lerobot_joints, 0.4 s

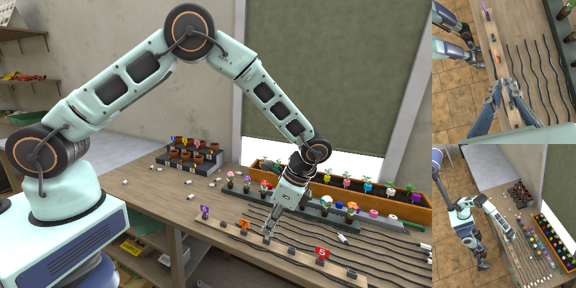R joints 53 50 -4 86 14 59 -156, 347 -392 78, 1 28 -96, 100 0 1, 16. Torso joints 442. Base. Camera -149 -494 516, 82 46 -35, 49 -87 -1
{"j1.pos": 53.4, "j2.pos": 49.9, "j3.pos": -4.1, "j4.pos": 85.8, "j5.pos": 14.4, "j6.pos": 58.8, "j7.pos": -155.8, "grip.pos": 12, "t1.pos": 442.2, "forward.pos": 0.0, "left.pos": 0.0, "turn_left.pos": 0.0}

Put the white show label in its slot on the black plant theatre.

{"j1.pos": 53.4, "j2.pos": 49.9, "j3.pos": -4.1, "j4.pos": 85.8, "j5.pos": 14.5, "j6.pos": 58.8, "j7.pos": -155.8, "grip.pos": 0, "t1.pos": 442.1, "forward.pos": 0.0, "left.pos": 0.0, "turn_left.pos": 0.0}
